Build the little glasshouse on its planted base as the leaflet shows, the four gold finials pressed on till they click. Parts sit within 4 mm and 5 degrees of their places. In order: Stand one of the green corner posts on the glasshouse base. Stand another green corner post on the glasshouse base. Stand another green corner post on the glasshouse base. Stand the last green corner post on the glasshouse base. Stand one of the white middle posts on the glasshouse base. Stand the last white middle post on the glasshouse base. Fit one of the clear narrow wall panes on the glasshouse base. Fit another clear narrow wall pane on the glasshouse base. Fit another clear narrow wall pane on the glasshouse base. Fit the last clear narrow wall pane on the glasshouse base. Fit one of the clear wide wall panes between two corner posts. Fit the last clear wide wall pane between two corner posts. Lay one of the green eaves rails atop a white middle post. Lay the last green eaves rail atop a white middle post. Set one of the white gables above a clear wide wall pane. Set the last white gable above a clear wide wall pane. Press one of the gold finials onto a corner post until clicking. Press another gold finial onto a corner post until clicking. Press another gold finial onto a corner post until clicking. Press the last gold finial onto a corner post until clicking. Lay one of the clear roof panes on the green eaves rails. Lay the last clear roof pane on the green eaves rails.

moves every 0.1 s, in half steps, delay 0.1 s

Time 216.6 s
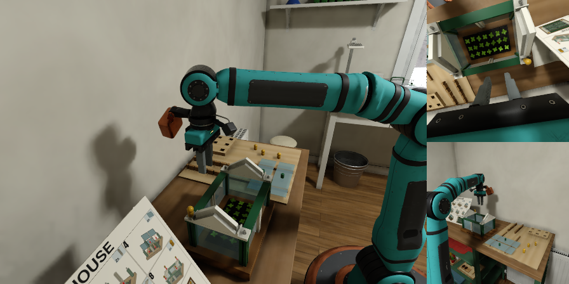C528 R489600392500600499457499410030

R580520621
R582520621502500499503
R584520620
R585520619
R586520616
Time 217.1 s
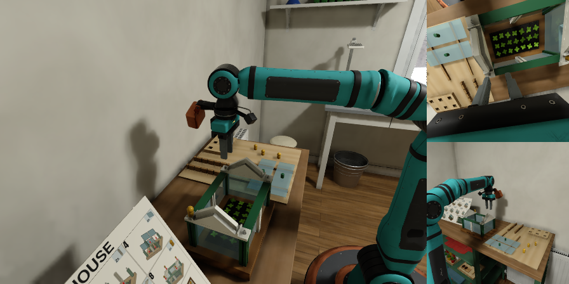C528 R506604416500600499457500410033

R588518615
R590520614
R590520614
R591520612
R593520611
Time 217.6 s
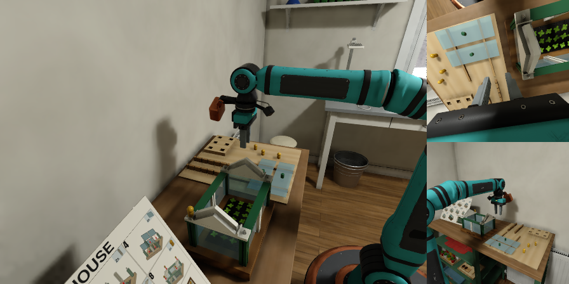C528 R523609440500600499457499410033

R594520610
R596520609
R597520606
R599520606
R601520605
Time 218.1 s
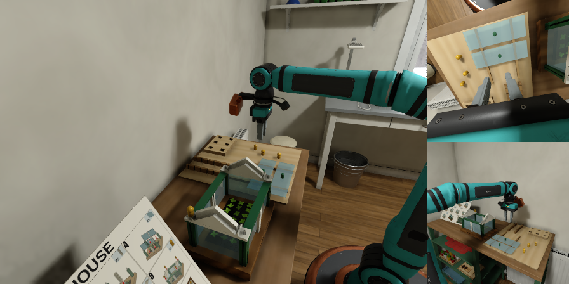C528 R540613460500600499457499410033

R602520602
R601528600
R596542594
R583570580
R562594561
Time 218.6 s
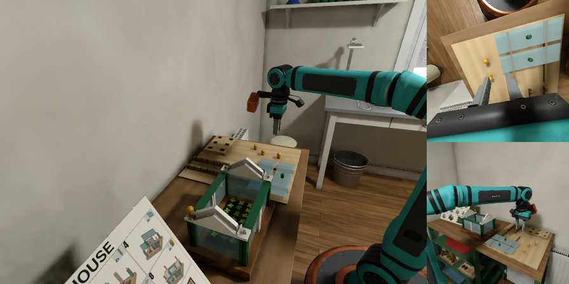C528 R562620482500600499457499410033

R540614536
R519614517
R509594505
R502566499
R501534497
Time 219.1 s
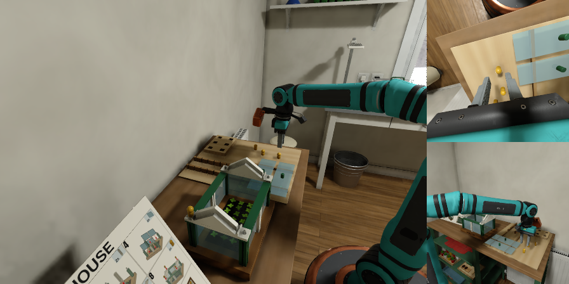C528 R569641489501600500457500410033

hold
hold
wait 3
R500498496
hold
hold
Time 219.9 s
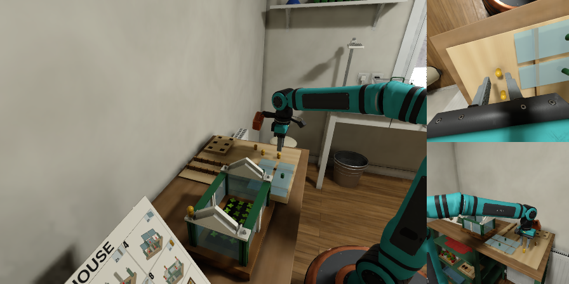C528 R569644489501600500457500410033

hold
R501498497
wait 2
R501506497
R502516499
R502532499
R502546499
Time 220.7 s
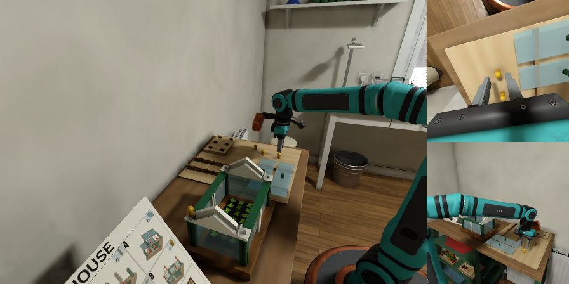C528 R569646489501600500457500410033

R504548498501500502500
R501542497
R503530496
R501520497
R501512497
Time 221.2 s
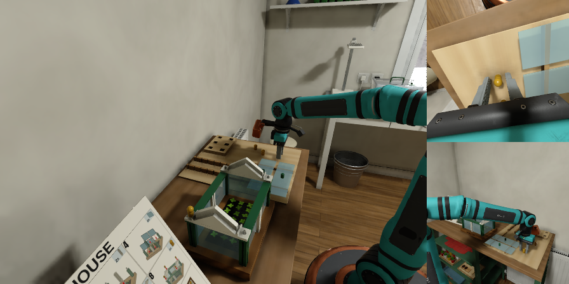C528 R569655489500600500457500410033

hold
hold
R502498499500500500467
hold
hold
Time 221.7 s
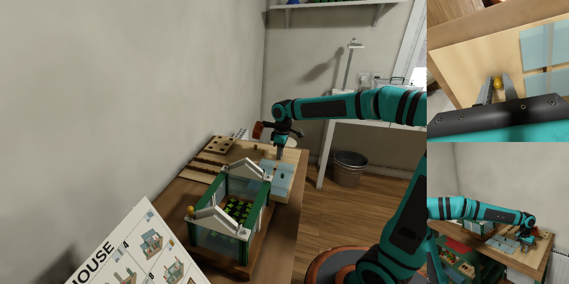C528 R569656489500600500457500410017

hold
R501494497
R501484497
R501468497
R501438497
R500408496
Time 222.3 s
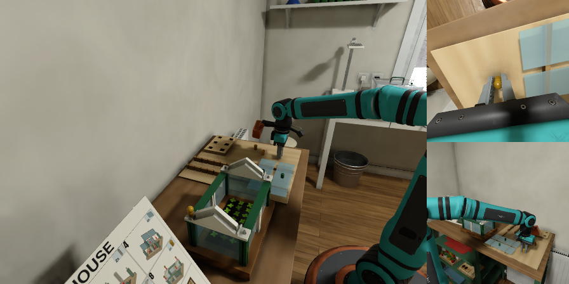C528 R569654489500600500457500410016

R498382486
R493372468
R485384436
R477406407
R470434381
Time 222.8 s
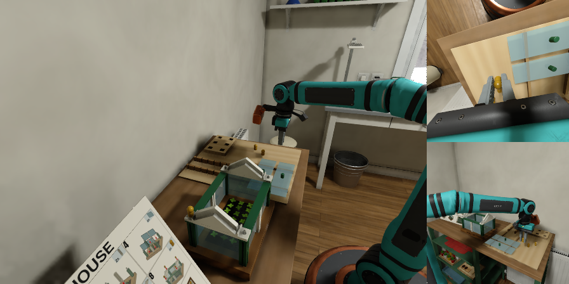C528 R568633485500600500457500410016

R465456368
R463468363
R461474359
R459474360
R458474361
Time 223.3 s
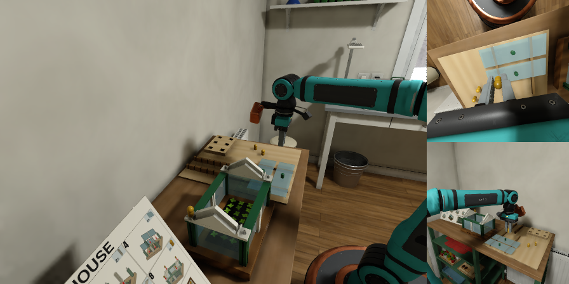C528 R561623459501600501457501410016

R456474362
R452476363
R450476364
R449476365
R449474365
